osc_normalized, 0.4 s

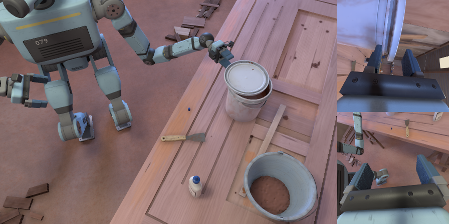R 498 -63 1204, 9 87 -49, 98 -17 -12, 94. L 448 737 1014, 97 25 0, 0 0 100, 45. Camera 1245 200 2025, -52 15 -84, 32 95 -3

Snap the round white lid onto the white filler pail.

[0.000, 0.000, 0.000, 0.000, 0.000, 0.000, -1.00, 0.125, 0.034, -0.001, 0.000, 0.000, 0.000, 0.04]
